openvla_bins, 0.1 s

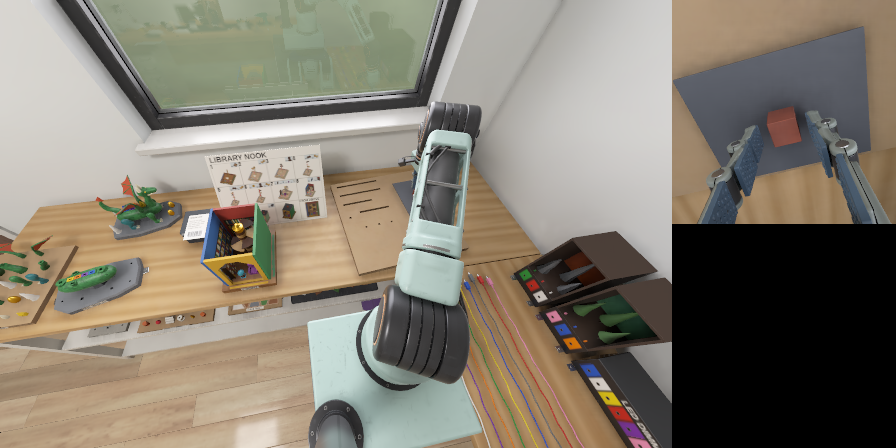R 357 -152 975, 17 54 83, -25 -79 56, 49. Base. Head -10 55. Camera 1570, 0 -57 -82

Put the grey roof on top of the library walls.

129 130 131 128 128 128 91 128 128 128 128 128
